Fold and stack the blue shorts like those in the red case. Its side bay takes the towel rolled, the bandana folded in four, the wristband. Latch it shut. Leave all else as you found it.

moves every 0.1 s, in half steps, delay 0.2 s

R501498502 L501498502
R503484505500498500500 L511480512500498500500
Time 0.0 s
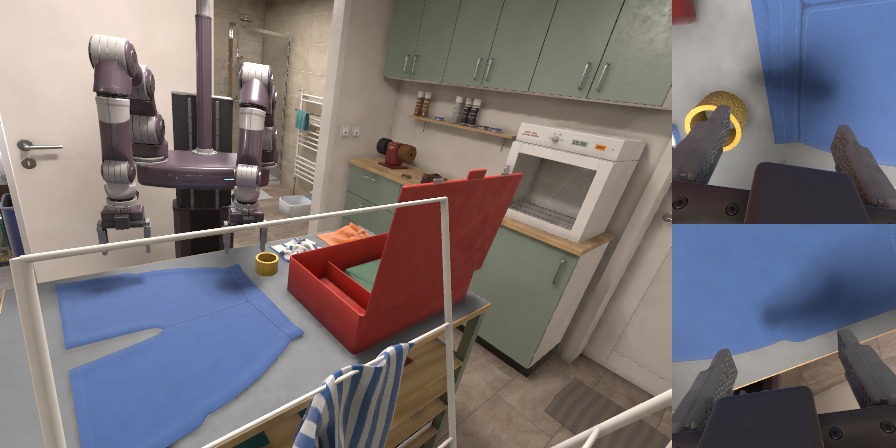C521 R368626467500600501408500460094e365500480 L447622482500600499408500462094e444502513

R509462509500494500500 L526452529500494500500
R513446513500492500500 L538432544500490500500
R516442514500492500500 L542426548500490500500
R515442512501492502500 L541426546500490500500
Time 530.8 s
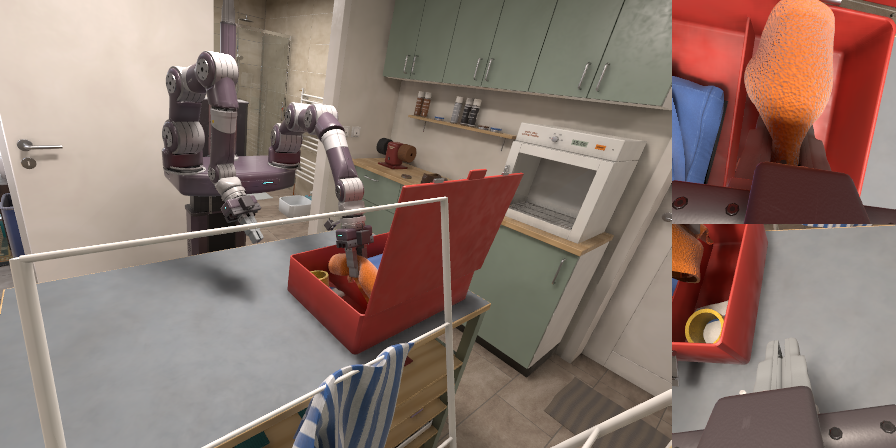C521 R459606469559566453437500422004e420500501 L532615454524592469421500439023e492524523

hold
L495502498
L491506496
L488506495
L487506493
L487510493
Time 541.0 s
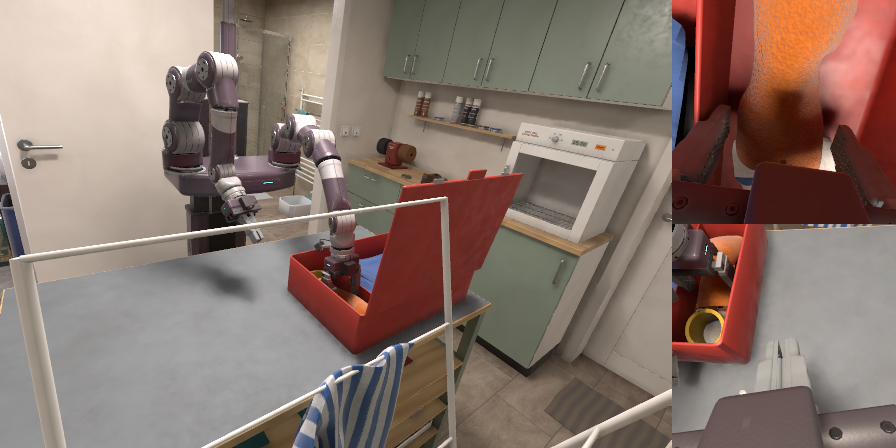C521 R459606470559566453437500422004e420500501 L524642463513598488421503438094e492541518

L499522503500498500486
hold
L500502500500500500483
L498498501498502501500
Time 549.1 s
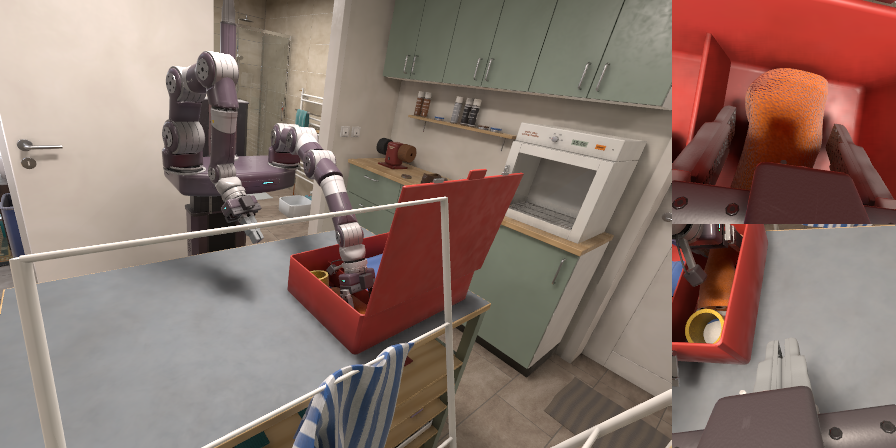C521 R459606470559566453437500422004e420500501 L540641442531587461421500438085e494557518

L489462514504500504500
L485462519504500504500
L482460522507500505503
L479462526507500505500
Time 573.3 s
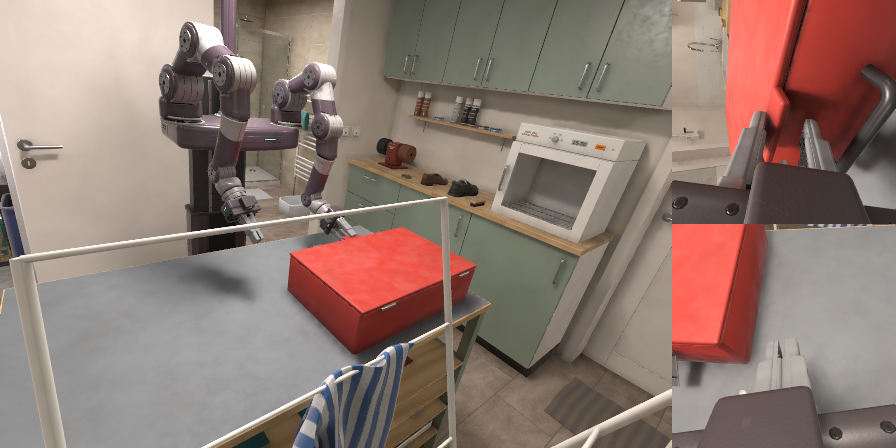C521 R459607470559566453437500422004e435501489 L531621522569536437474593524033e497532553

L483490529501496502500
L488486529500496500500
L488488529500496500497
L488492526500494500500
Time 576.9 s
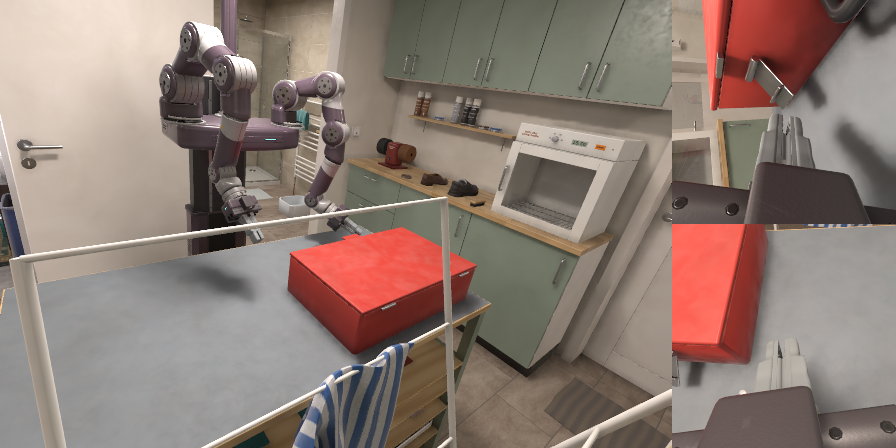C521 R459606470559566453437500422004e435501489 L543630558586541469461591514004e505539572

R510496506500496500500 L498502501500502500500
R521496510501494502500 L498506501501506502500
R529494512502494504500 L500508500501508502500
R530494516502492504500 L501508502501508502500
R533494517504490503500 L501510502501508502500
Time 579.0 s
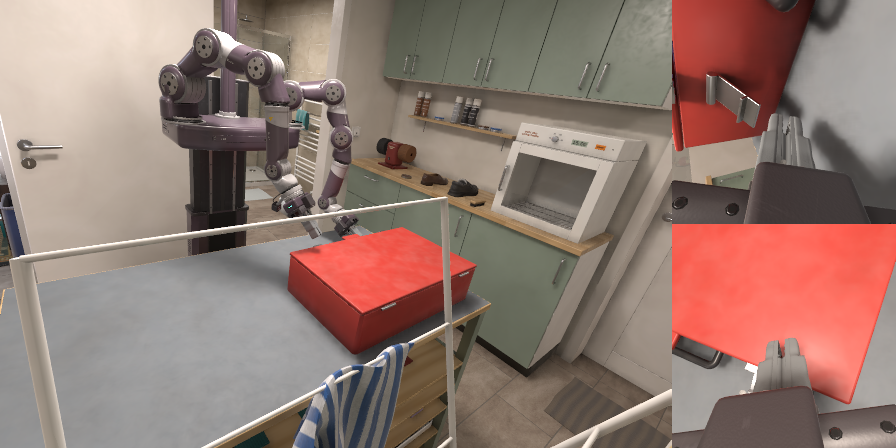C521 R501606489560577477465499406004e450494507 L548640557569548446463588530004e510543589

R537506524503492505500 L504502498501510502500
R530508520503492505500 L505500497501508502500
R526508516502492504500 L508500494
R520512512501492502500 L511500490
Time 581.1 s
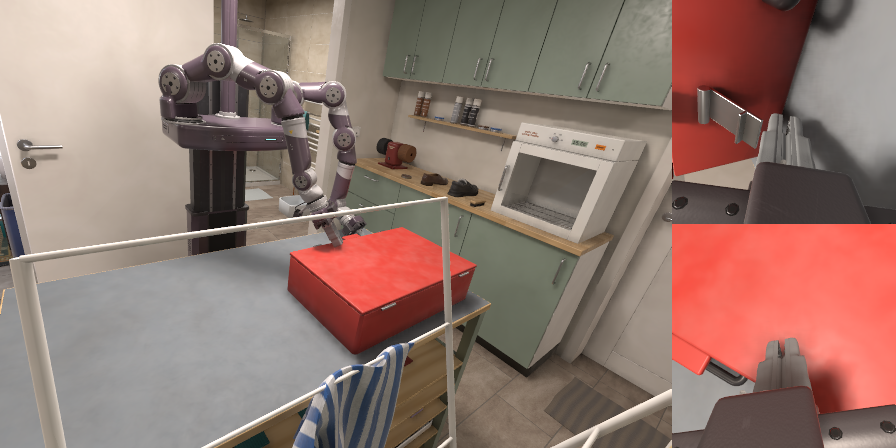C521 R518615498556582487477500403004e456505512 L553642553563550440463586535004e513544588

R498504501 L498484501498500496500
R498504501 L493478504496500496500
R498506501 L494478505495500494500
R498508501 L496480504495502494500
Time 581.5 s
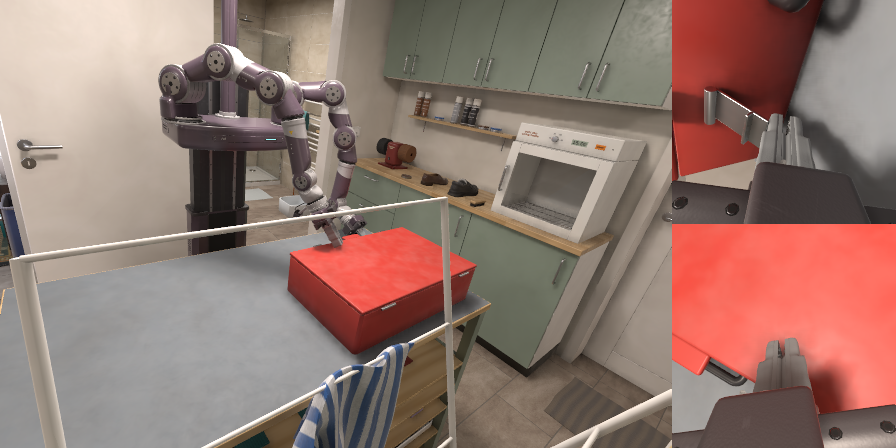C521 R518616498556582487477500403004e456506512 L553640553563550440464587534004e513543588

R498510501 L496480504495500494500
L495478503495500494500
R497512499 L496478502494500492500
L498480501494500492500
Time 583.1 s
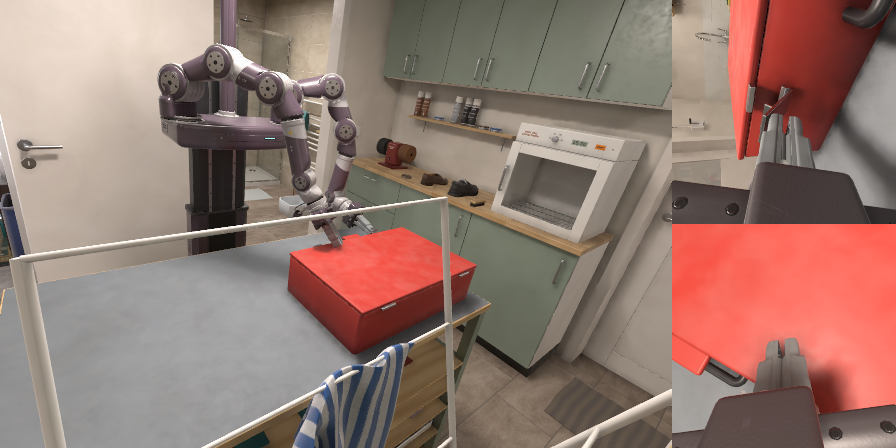C521 R518616498557581486477500403004e457506512 L553623554569531435478595522004e514537592

L507488487
L509488487
L509490487
L510492488
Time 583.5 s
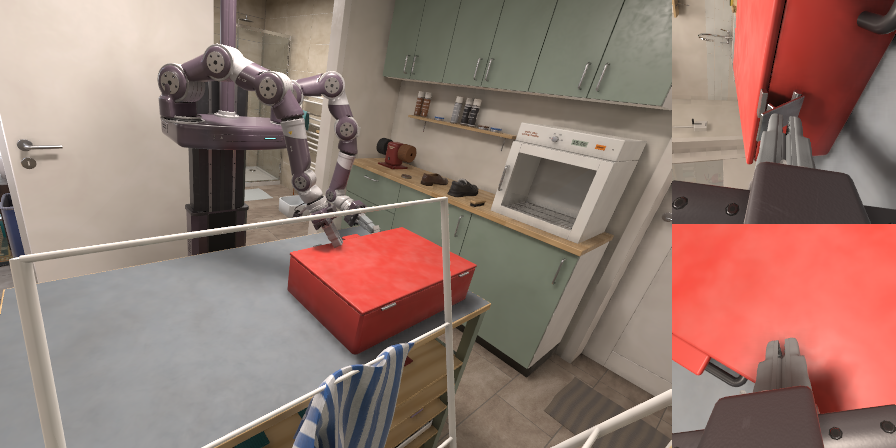C521 R518616498557581486477500403004e457506512 L554621552569531435478595522004e515534590

L508492489
L508494489
L508496489
L508496489
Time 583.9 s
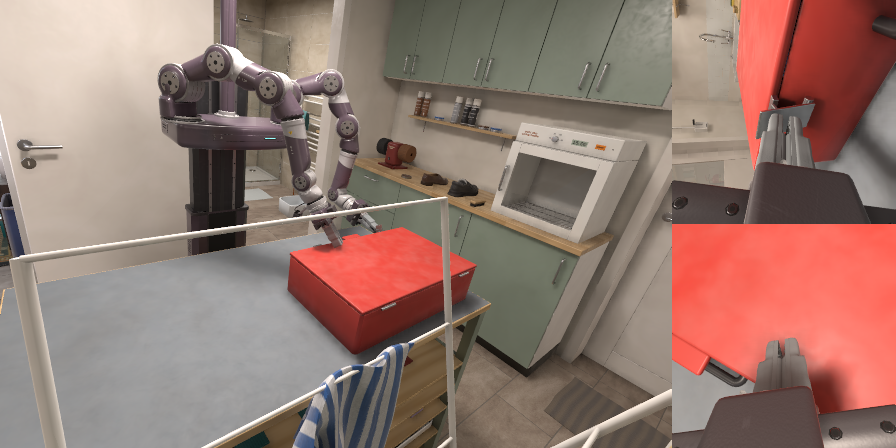C521 R518616498557581487477500403004e457506512 L556619549569531435478595522004e515533588

L506496490
L504496491
L506496490
L505498488
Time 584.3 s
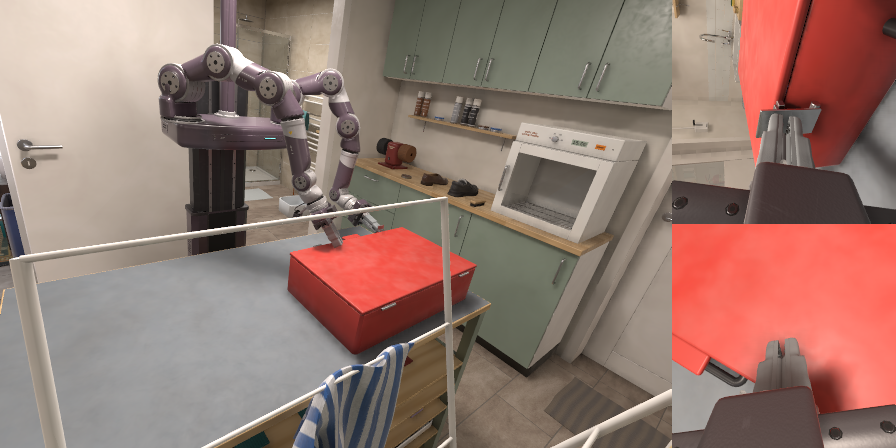C521 R518616498557581486477500403004e457506512 L558618548569531435478595522004e516532586

hold
L504498491
hold
hold
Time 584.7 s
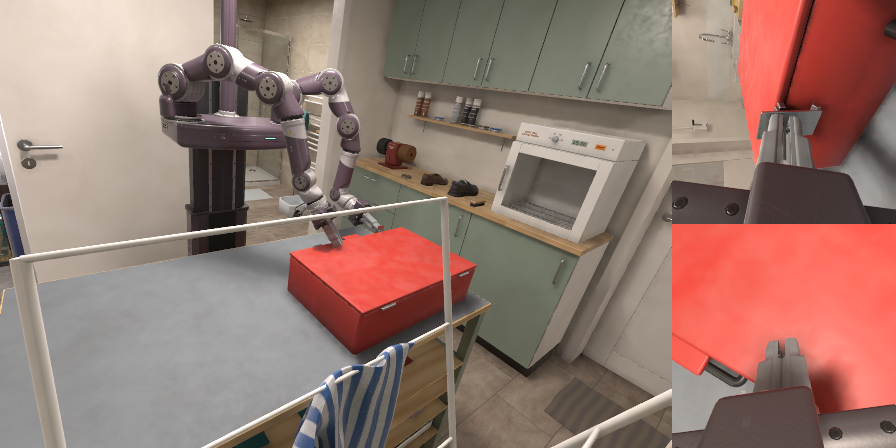C521 R518616498557581486477500403004e457506512 L558618547569531435477595522004e516532585

L506498490
L508498489
hold
L512498489
L512498489500500500500
L512498487
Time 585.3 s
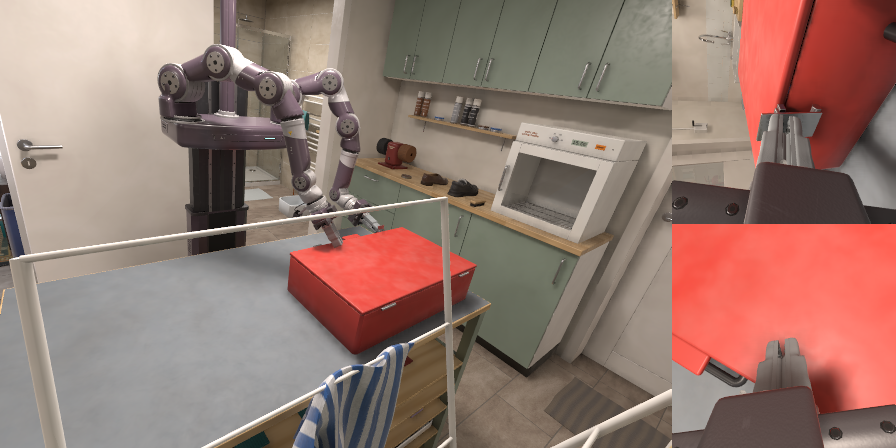C521 R518616498557581486477500403004e457506512 L557618547569531434478595522004e516532585

L512500487
hold
L512498489
hold
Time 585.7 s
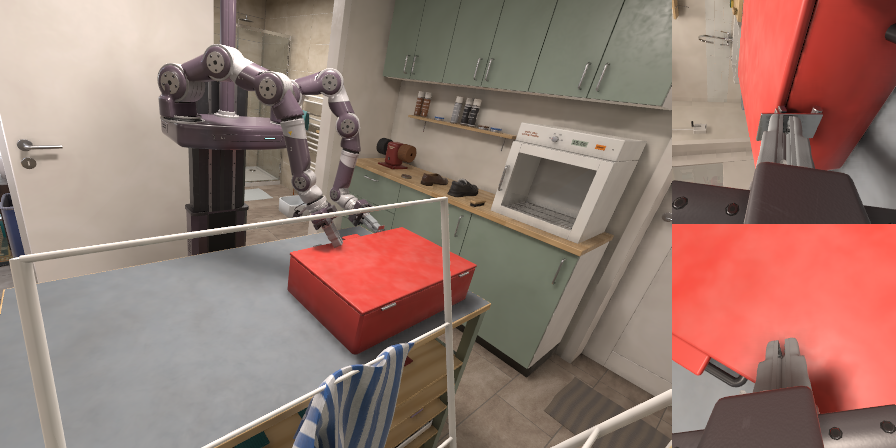C521 R518616498557581486477500403004e457506512 L558618546568532434477595522004e516532585

hold
hold
L514500488
hold
L515498486
L517498485
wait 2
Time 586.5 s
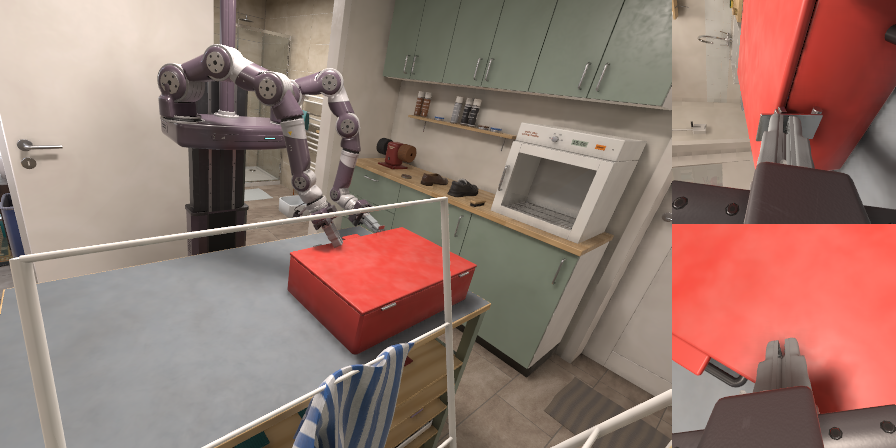C521 R518616498557581486477499403004e457506512 L558618546568531434477595522004e516531584

hold
hold
hold
hold
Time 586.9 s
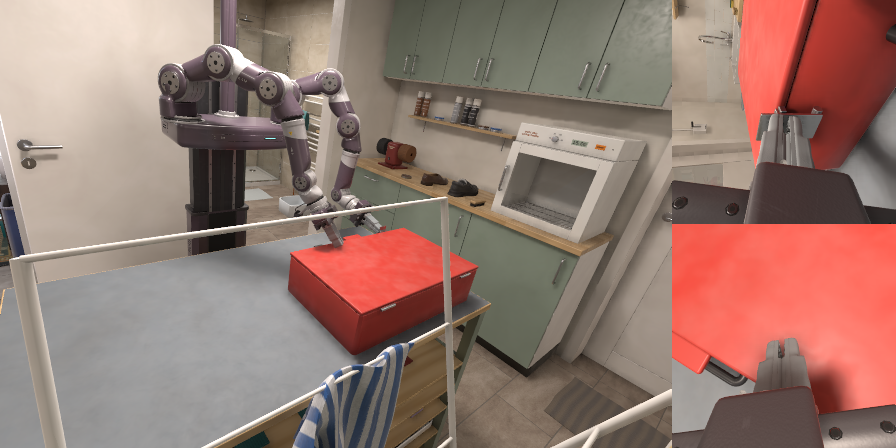C521 R518616497557581486477500403003e457506512 L559618545568531434477595522004e516531584

L506498495
L504498498
L498500501
L496500504
L493500508
L488500513
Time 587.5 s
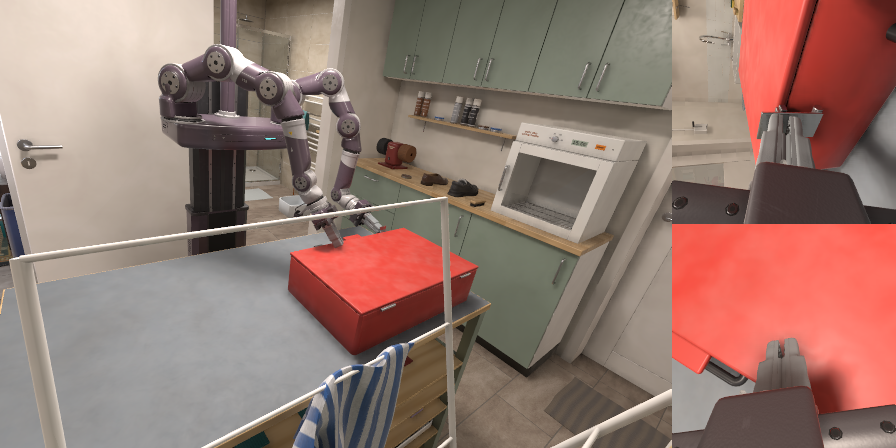C521 R518616497557581486477500403003e457506512 L559618546569531434478595522004e516531584

L487498513
L488498513
L490498512
L491500509
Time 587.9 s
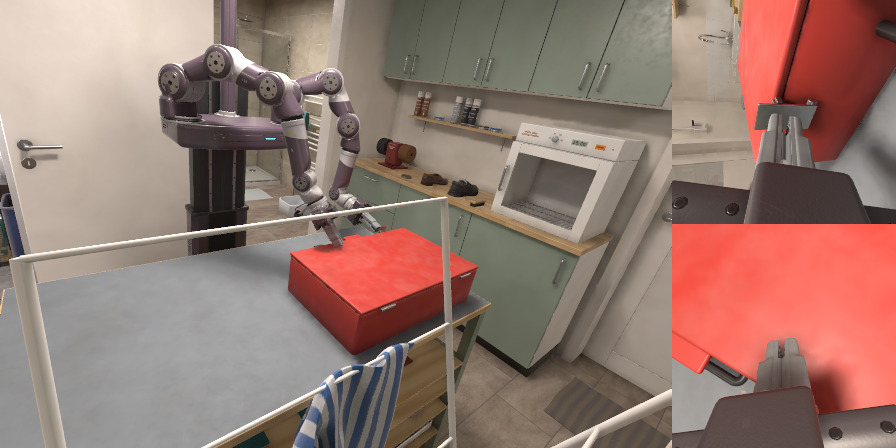C521 R518616497557581486477500403004e457506512 L557618549569531434477595522004e516531587

L494500505
hold
hold
hold
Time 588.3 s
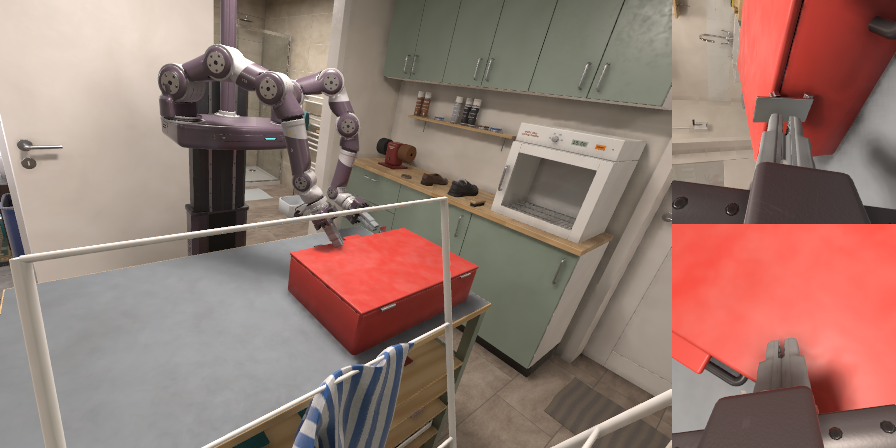C521 R518616497557581486477500403004e457506512 L555618551569531434478595522004e515531589

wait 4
R488502504499500503500 L497492499501500502500
R483486506496498502500 L496484500
R479474508496494500500 L494480501504500503500
R482470509493494499500 L492478502504500503500
R480478510492492497500 L492476502504498503500
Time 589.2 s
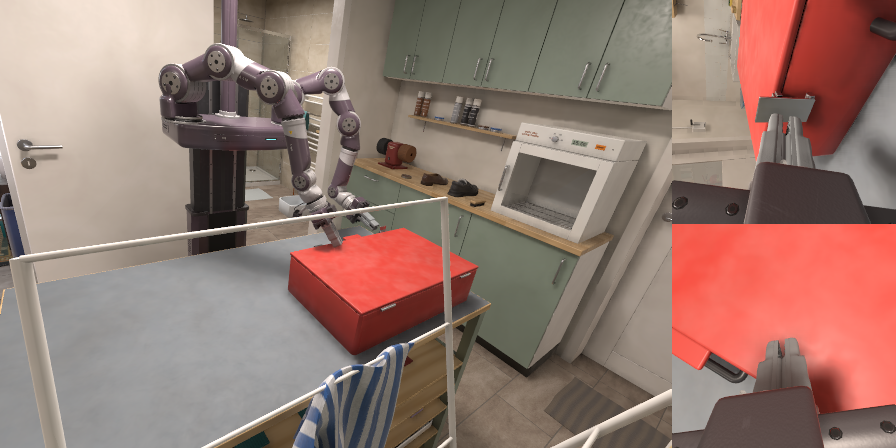C521 R517615498556581486477498403004e456504512 L555617550568532435476595522004e515529589

R481486507490490498500 L494478501504498503500
R483494506490490498500 L493480499504500503500
R482498509489488496500 L493480499502500504500
R480498510487486497500 L495480498503500505500
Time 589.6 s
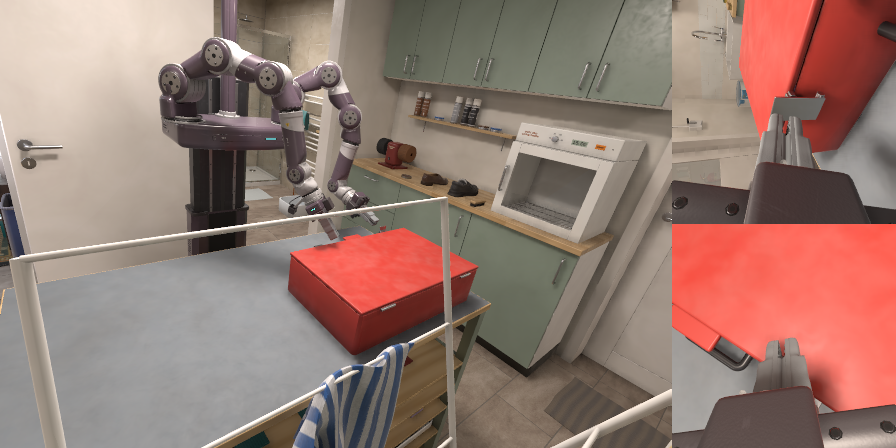C521 R514610500558580484483493402004e455499514 L554612551568536436474593525004e516523588

R479496511486486498500 L493482499504500504500
R474498511485484496500 L493486499504498504500
R476498510482484496500 L492488497504498504500
R476500510481484498500 L495488494505498506500
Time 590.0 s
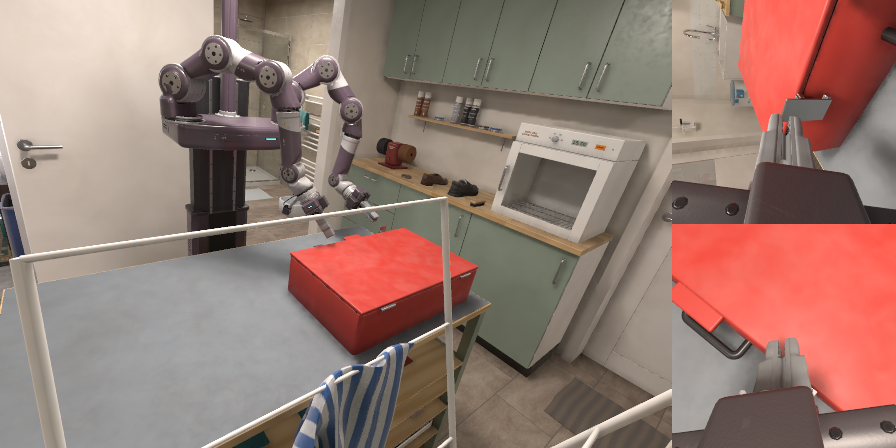C521 R510610502561577483493484402004e454499515 L553609551567540438471592527004e516517587

R477498512481482498500 L495490489506498508500
R475498513481480498500 L497490486506496508500
R477498512480480496500 L497490481508496507500
R476500510479482497500 L498490479508496507500
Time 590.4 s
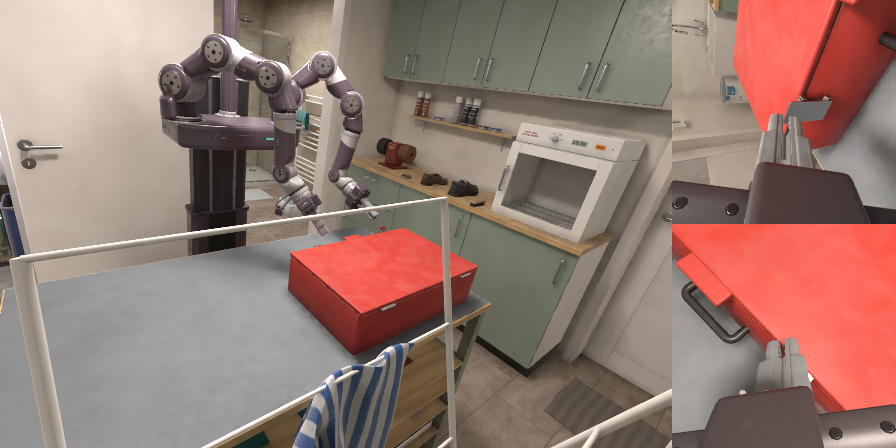C521 R505610504565574481505471404004e454499517 L552607549566546440466589530004e515511584

R476498510479482497500 L497492477506498508500
R476498510477482498500 L499494476506498508500
R479500511477482498500 L499494476506496508500
R478502509477482498500 L501494475506496508500
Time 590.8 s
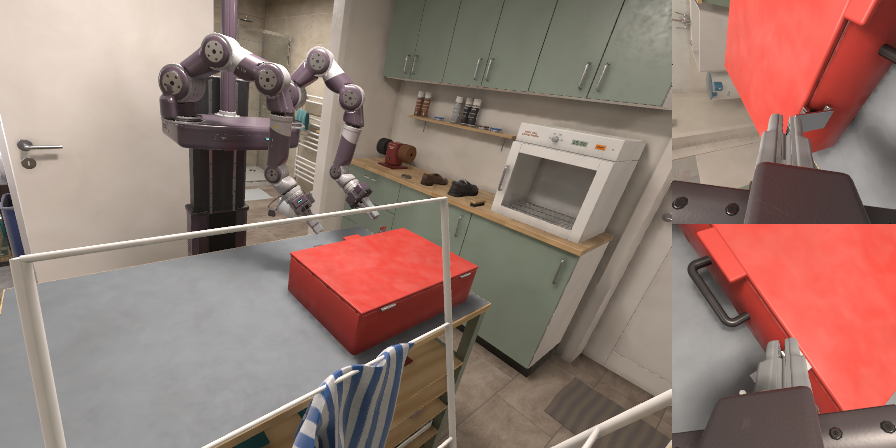C521 R501610506569570480518457412004e453501519 L553605545565552445460585534004e515506577

R479502508479482497500 L499498476506498508500
R479506508479482497500 L499498476506498508500
R478512509477482498500 L497500477505496506500
R479514508476484496500 L497502477505496506500
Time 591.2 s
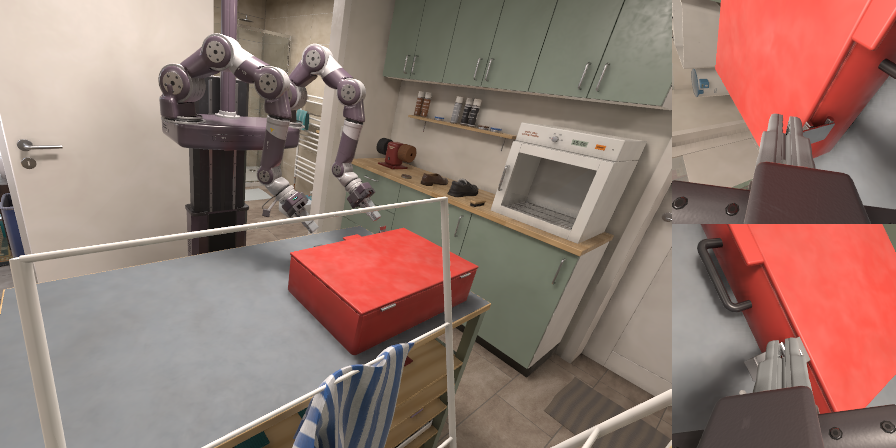C521 R497610508572565478529442423004e453503521 L553605540563559449454581537004e513502570

R479516506477484498500 L499502476505498506500
R481518507477486498500 L499502476505498506500
R483520506479486497500 L499504476505496506500
R484522504479486499500 L499504476505496506500
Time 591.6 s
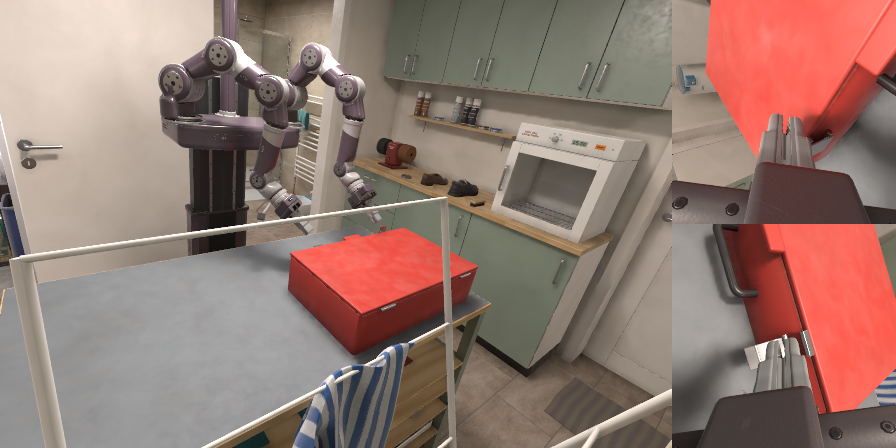C521 R493613510576561476537430439004e453509523 L553605534561564453449577539004e512500564

R486522503479488499500 L497506477505498506500
R488522504480488501500 L498506479503498505500
R490520503482488500500 L498506483503496505500
R492520502484490499500 L496506484504498504500
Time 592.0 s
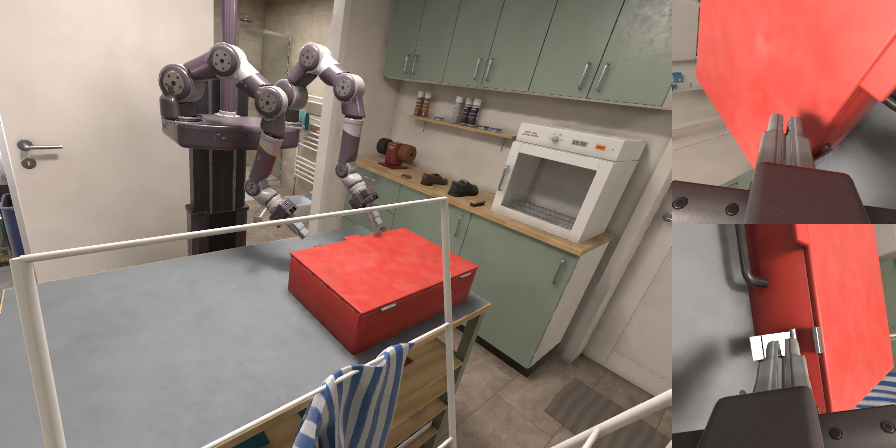C521 R490618511579556475542421455004e452517525 L553607529559569457445573541004e510499559

R492524502485492501500 L497506486504498504500
R492526502485492501500 L498508487503498505500
R494524501487494500500 L498510492503498505500
R494526501487494502500 L499512494
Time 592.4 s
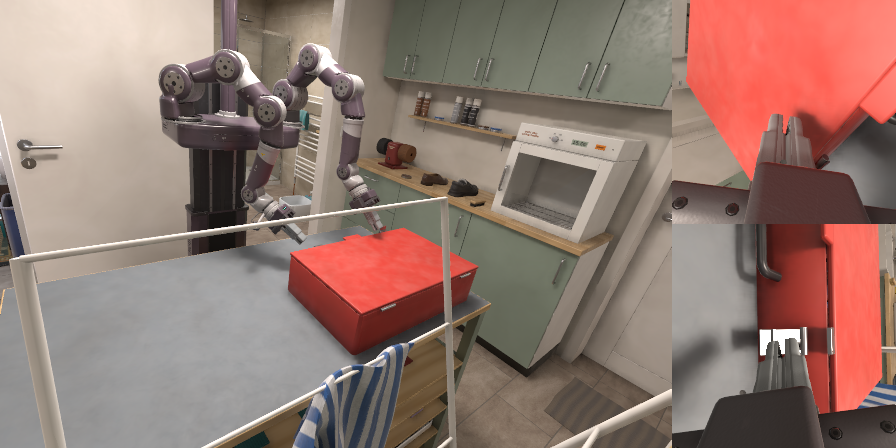C521 R489623511580554474545417468004e451524526 L553609525557572460441569542004e509499555

R494526501488494504500 L497516495
R496524500490496503500 L497518495501500502500
R498520501491496500500 L498516496
R496512502 L497508499
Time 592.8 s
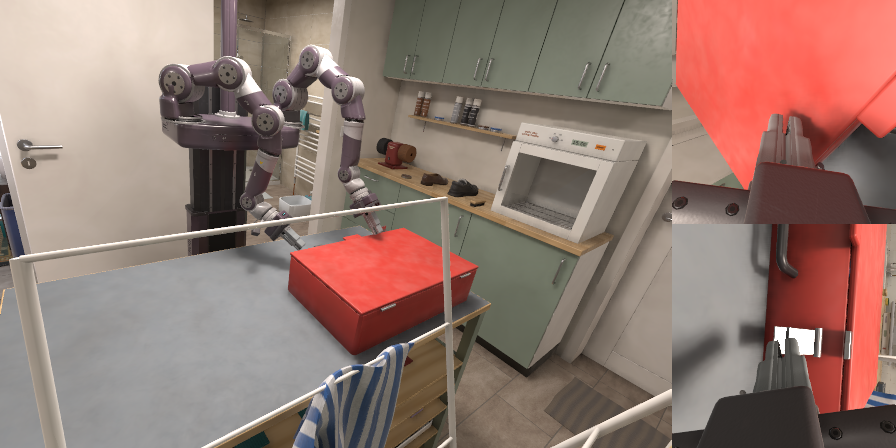C521 R488629511581552473548415479004e450531527 L554612524556574462439567542004e510502554

R496504500
hold
hold
hold
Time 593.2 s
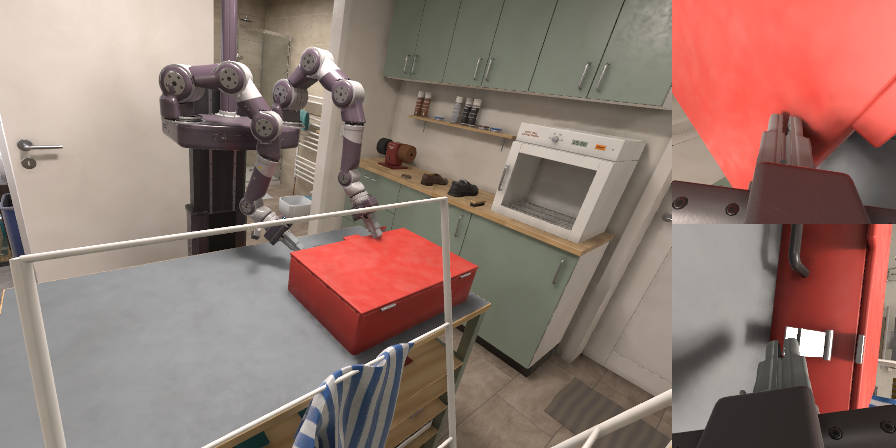C521 R488632511581551472548414483004e450534528 L554615523555574462439567542004e510504553

hold
hold
L496496500
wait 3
R498506501 L498500501
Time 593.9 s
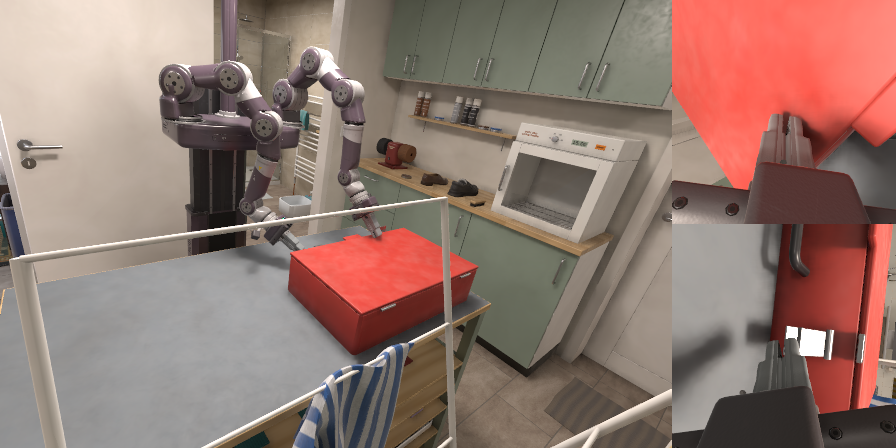C521 R488632511581551472549414483004e450534527 L554614523555574462439567542004e510503553

R498514501
R498518501
R500518500 L497500499
R502518499
R504518498 L496500502
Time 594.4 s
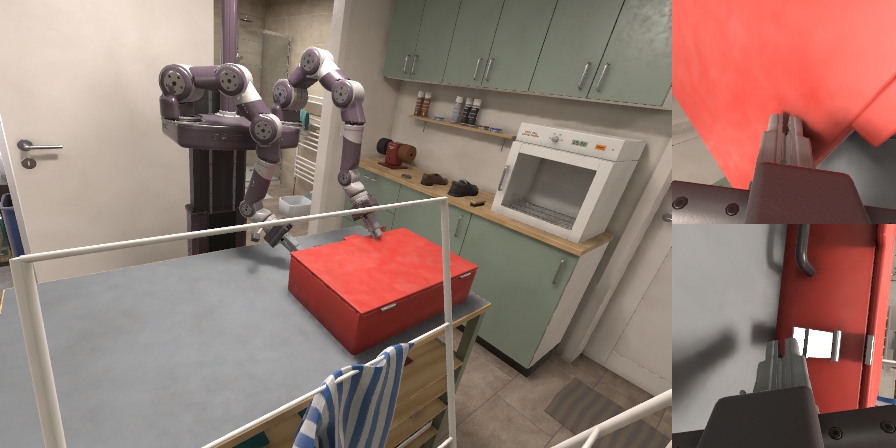C521 R488635511581551472549414483004e449537528 L554615523555574462439567542004e510504553

R504518498
R504514498 L496502502
R508510498
R512510496
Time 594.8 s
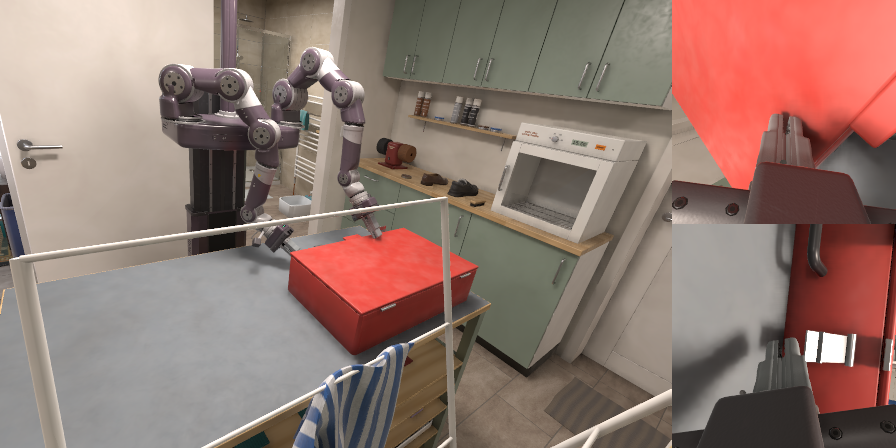C521 R489639511581551472548414483004e448541527 L554615523555574462439567542004e510504553

R515508495 L498504501
R516506492
R516504492 L496504502
R515500495 L496506502
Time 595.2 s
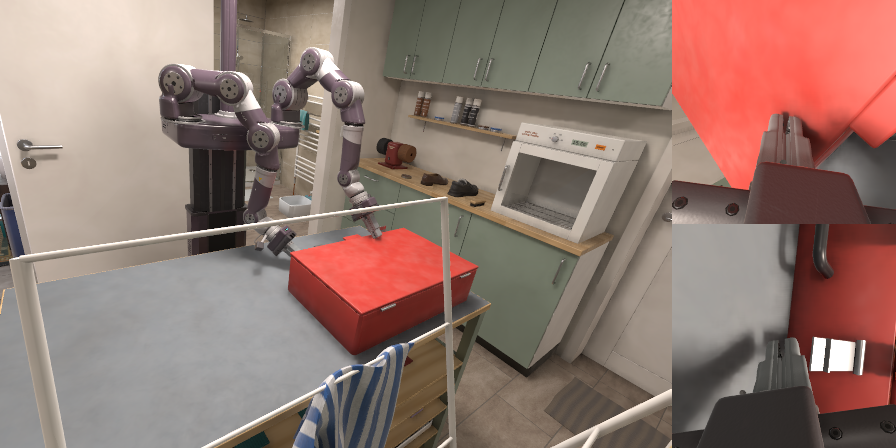C521 R492642510581551472548414483004e448543526 L554615523555574462439567542004e510504553

R508492498
R499486503499500498500 L498508501
R494484505498500496500
R494482505497500495500 L498510501
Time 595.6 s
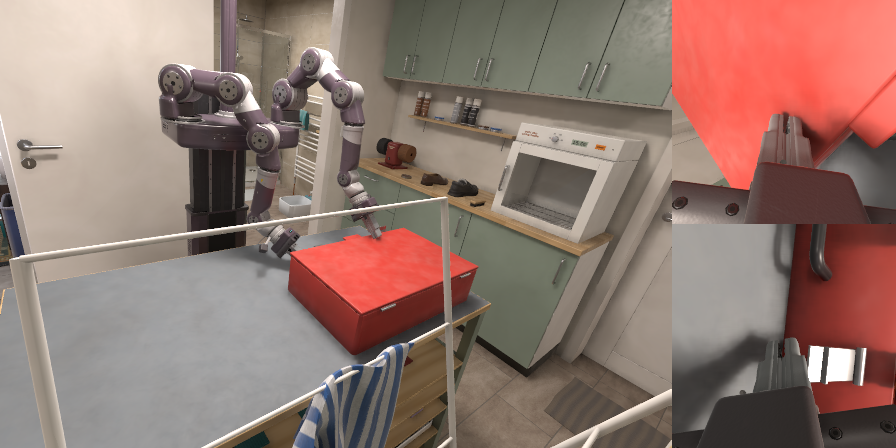C521 R495642509581551472548414483004e448543525 L554615523555574462439567542003e510505553

R494482505498500492500
R496480504497500490500 L498512501
R497478504497500490500
R499478503497500490500e505496506 L498514501e504508498
